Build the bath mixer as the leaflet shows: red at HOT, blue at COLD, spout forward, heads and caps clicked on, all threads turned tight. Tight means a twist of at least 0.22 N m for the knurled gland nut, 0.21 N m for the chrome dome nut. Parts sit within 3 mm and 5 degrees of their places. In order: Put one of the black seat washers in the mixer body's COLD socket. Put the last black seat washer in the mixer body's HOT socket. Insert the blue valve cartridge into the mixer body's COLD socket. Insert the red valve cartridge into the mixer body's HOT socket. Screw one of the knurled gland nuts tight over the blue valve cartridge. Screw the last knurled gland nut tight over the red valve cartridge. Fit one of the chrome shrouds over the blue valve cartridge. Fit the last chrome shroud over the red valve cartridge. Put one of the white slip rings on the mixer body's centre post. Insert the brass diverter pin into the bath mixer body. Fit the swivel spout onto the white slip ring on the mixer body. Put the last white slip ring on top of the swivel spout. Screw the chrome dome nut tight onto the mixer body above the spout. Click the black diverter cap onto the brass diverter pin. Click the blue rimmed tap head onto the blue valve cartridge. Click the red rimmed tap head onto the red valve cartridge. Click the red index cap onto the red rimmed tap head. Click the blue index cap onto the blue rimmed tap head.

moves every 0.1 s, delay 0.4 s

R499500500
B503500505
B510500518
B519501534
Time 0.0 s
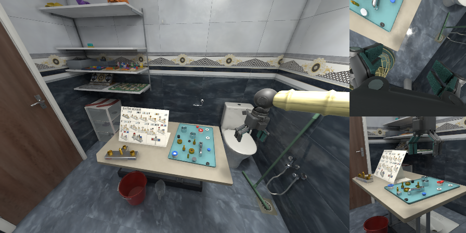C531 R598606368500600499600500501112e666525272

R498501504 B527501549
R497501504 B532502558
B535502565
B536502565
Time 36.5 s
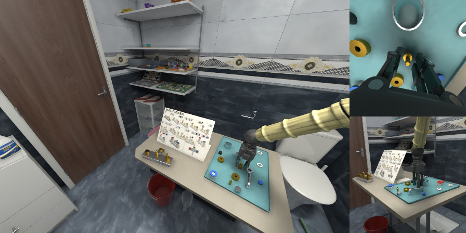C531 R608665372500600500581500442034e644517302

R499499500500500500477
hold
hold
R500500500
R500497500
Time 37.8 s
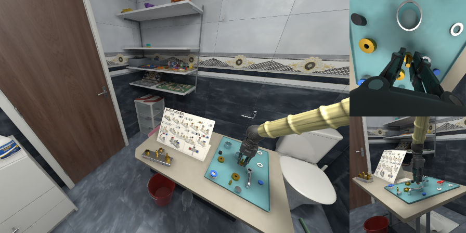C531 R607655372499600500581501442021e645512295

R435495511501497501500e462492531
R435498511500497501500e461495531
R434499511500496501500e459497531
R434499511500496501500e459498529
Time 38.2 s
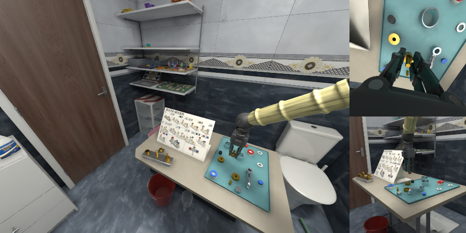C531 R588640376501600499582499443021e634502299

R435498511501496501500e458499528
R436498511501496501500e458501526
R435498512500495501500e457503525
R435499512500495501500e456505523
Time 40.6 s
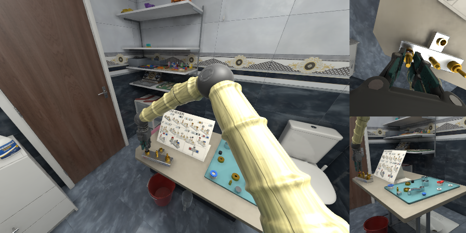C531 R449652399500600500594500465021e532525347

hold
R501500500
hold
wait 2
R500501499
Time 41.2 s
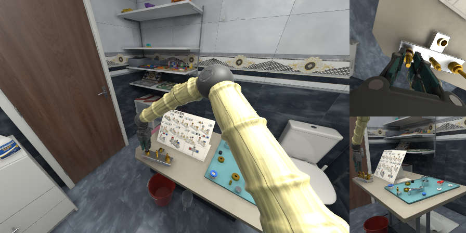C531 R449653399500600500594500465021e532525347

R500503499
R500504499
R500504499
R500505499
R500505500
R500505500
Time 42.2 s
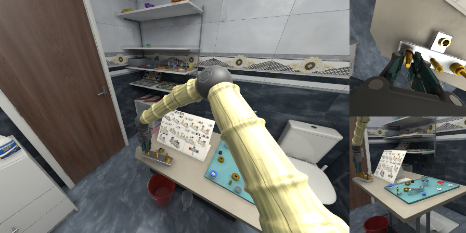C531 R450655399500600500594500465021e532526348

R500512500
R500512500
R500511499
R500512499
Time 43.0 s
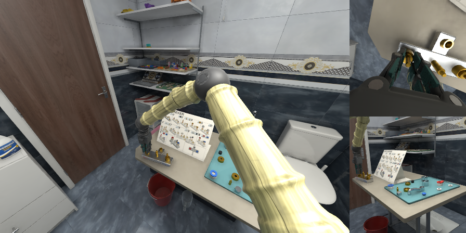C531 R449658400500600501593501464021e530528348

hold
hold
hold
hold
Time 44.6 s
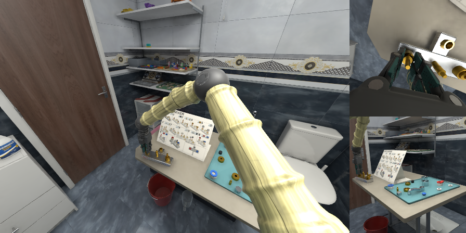C531 R450659400500600501593500465034e530528348

R500492500
R500479500
R509467498
R525462494e529471490
R542467492500495500500e544471490
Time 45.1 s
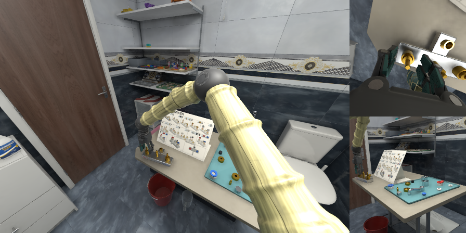C531 R450659400500600501593500465059e530528348

R555479490500486500500e554477492
R560490488500478500500e559485494
R562496488500474499500e562491494
R563499487499472499500e563498494
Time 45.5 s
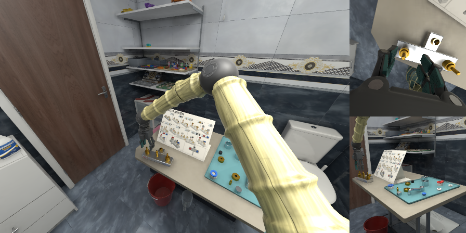C531 R457645398500600501594500465059e542516344

R563500488499469499500e564501492
R563501488500467499500e565504490
R562501488500466499500e564507487
R562501487500466499500e564510484
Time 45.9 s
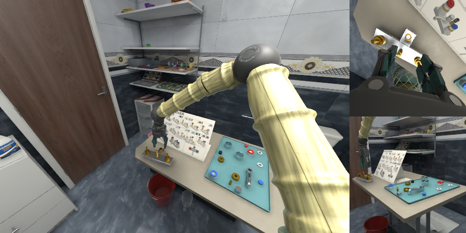C531 R479640394499600502600501493059e561511342

R562501487500466498500e564511480
R562500488500466498500e561512477
R561500488500466499500e560513474
R562500488500468499500e558514470
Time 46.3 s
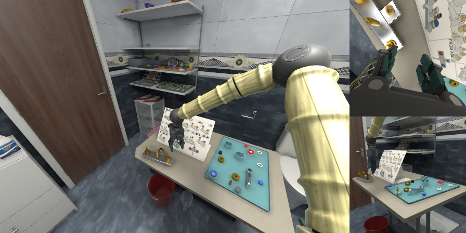C531 R506640389499600501592500540059e590512337

R563501489500470499500e556516467
R562502491500472498500e552518466
R562503495500475498500e547518466
R560506504499481499500e539519471
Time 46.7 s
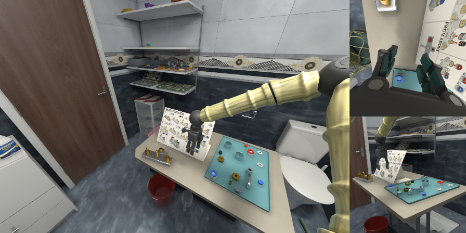C531 R533641383499600502560499580059e617518327

R557510515499489499500e529520480
R546519521500495499500e516519493
R531528521e505518505
R516528516e499514511
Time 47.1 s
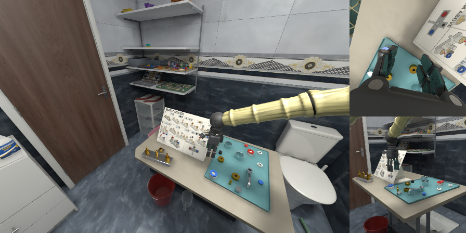C531 R560641379499600502521499598059e641525312

R506521508
R501513502
R499507500
R499503500
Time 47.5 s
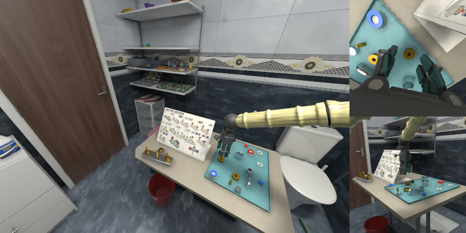C531 R580651387499600501510500600059e650535308

R499501500
hold
hold
hold
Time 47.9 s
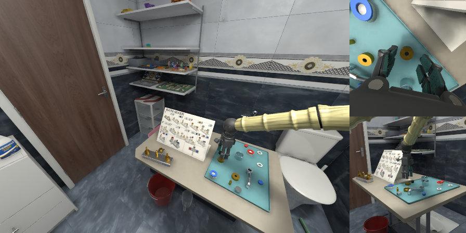C531 R581656389500600501510499599059e649537310

hold
hold
R499499500
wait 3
R501510498499500500500
R503520497
R502525498e499512507
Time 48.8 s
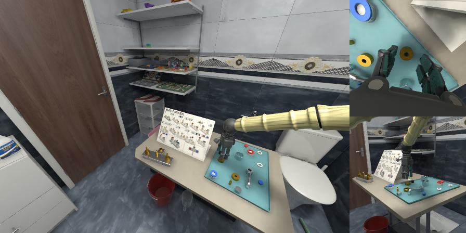C531 R581657389500600501510499599059e649537310

R500524500e498512508
R499519499e498510507
R499511500
hold
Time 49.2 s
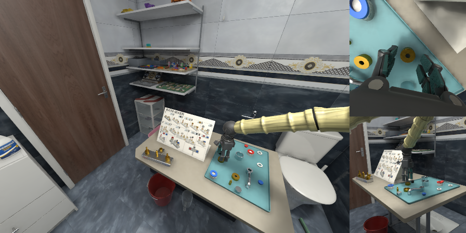C531 R582662388500600500510500599059e648538312

hold
hold
R500500500500500500472
hold
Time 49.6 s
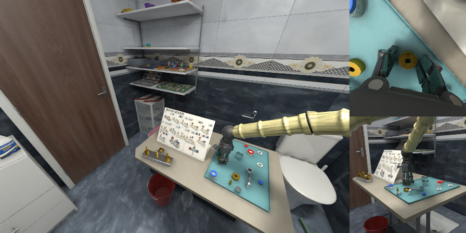C531 R582669388500600500510500599059e648542314

hold
hold
hold
hold
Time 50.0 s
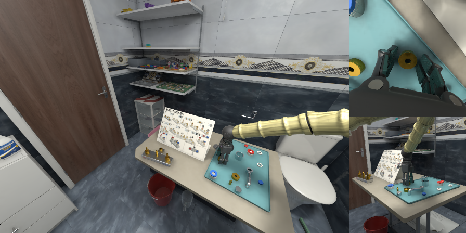C531 R582669388500600500510500599054e648542315

R500491499
R500476499
R497459499500498499500e504483487
R493445497500495499500e504479483
R481447492499486500500e500479487
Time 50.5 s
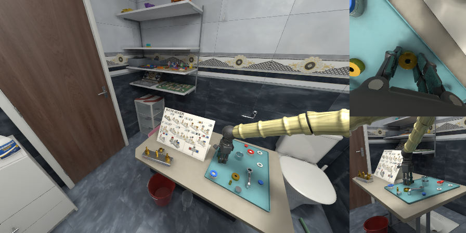C531 R582669388500600500510500599040e648542315

R465460485499473500500e494483497
R454475483500464499500e488488507
R451487482500461499500e484493514
R453494484499461500500e483497517
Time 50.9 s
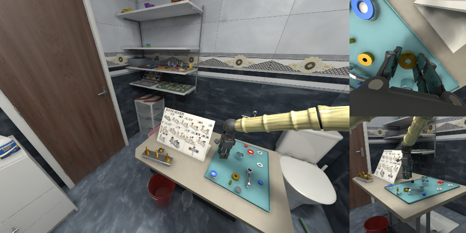C531 R580650387500600501504499600040e649533307

R455496488499460501500e482498519
R456497492500460501500e480500521
R457498496500461500500e478501522
R457497498500461500500e475502523
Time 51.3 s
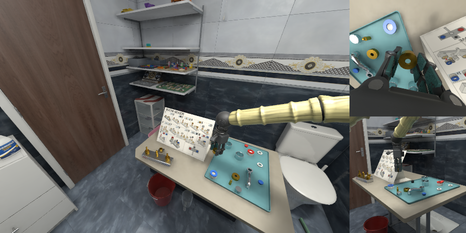C531 R564641381501600501460500591040e645530310

R456497500500461500500e474502524
R455496502500460501500e472503524
R454497504500460501500e471504524
R453497506500461500500e468506525
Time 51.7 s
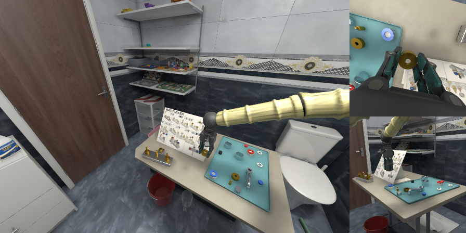C531 R545640377501600500415500553040e636529320

R450497507500461500500e464506526
R445498510500464500500e460507527
R440500511500469501500e453509528
R442506510500478501500e453511526
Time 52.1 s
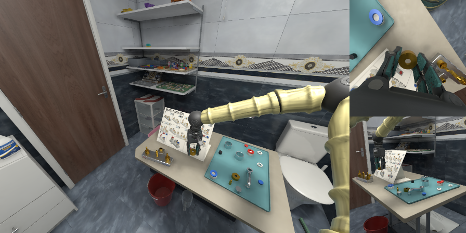C531 R526638378500600500400500495040e623530330

R451515509e457512522
R467519506501498501500e468512516
R486518503e485510509
R498513501e496508504
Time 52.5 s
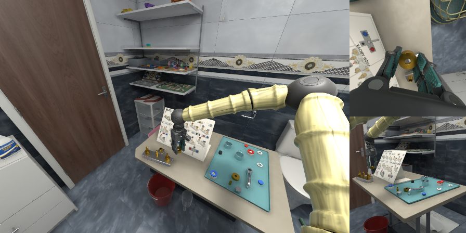C531 R502638382501600499417500445040e605533342

R501508499
R500504499
hold
hold
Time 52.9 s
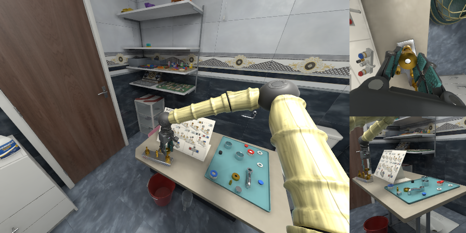C531 R487645384501600500422500437040e591538349

hold
hold
hold
R501501500
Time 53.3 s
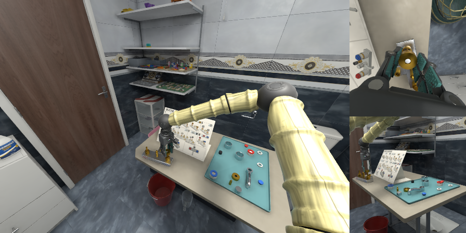C531 R487647384500600500422500438040e591539350

R501502501
R501504501
R500505500
R500505500
R500505500
R500505500
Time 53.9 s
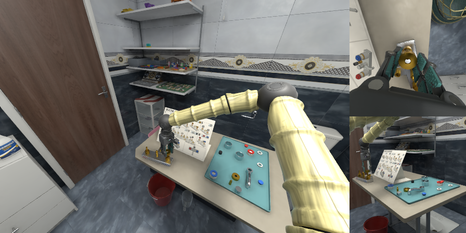C531 R487647385500600500422500438040e591540350

R500505500
R500505500
R500505500
R500505500
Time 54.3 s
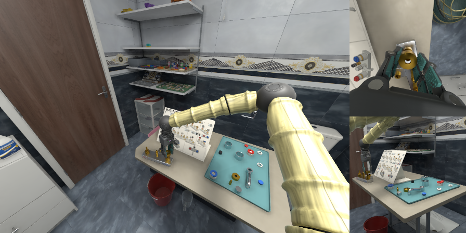C531 R488650385500600500422500438040e590541350

R500506499
R500506499
R500505500
R500505500e500506502
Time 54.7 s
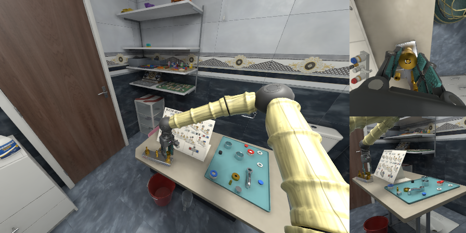C531 R488652385500600500422500438040e590542351

R500505500
R500506500
R500505500
R500505499
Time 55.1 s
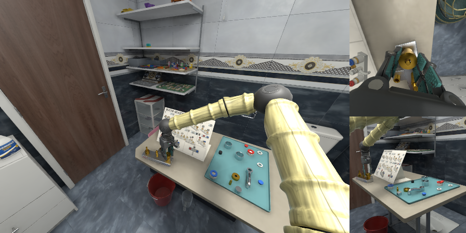C531 R488655385500600500422500438040e589543351

R500505500
R500504500
hold
hold
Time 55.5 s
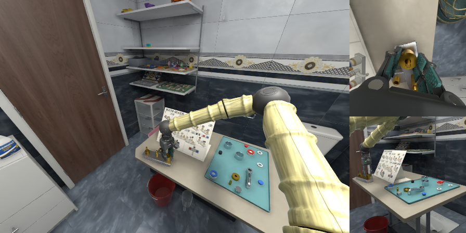C531 R488658385500600500422500438040e589545352

R500503500500508500500
R500503500500517500500e497498500
R500503500500527500500
R500503500500537500500e494495500
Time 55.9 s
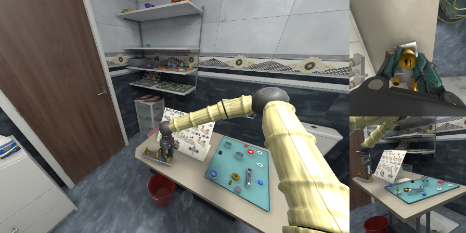C531 R488658385500600500422500438040e589545352

R500503500500545500500
R499503500499550500500e491490499
R499503500499552500500e490489499
R499503500500553500500e490488498
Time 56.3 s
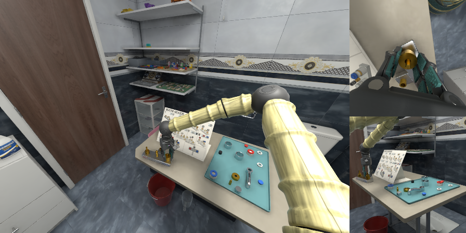C531 R488658385500600500404500471040e587542352

R499503500500553500500
R498502500500552500500e488485497
R498502501500552500500
R498502501500553501500e485485497
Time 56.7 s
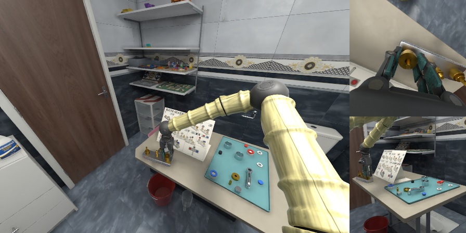C531 R487658385500600500407500536040e584539351

R498502501500553501500
R498502501500553501500e482482495
R498502502500553500500
R498502502500553500500e479483495
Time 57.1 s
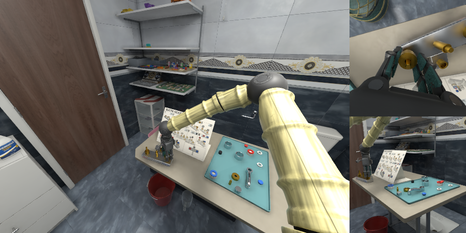C531 R487658385500600500460500592040e579532350

R498502502500552500500
R499502502500553501500
R499502502500553501500e473482491
R499502503500553500500
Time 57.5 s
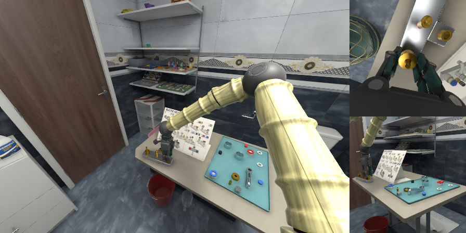C531 R488658385500600500545500589040e570522347

R499501503500553500500e471483490
R499501503500553501500
R499501503501553501500
R500501503501552500500e465484488
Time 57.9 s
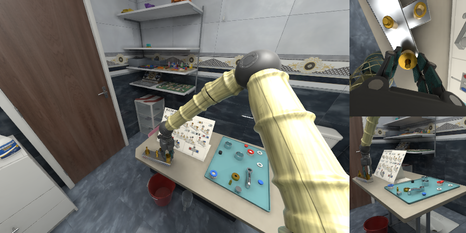C531 R488658385500600500592500540040e561515344

R500501502501553500500
R500501502501552500500
R500501502501547500500e467491487
R500501502501539500500
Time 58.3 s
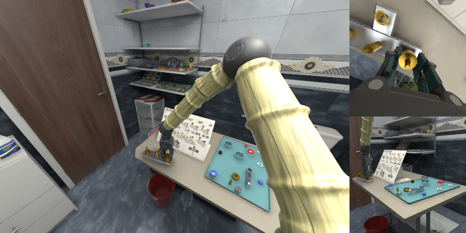C531 R487658385500600499593499464040e548508339

R500501502501523500500
hold
hold
R500500500500500500500
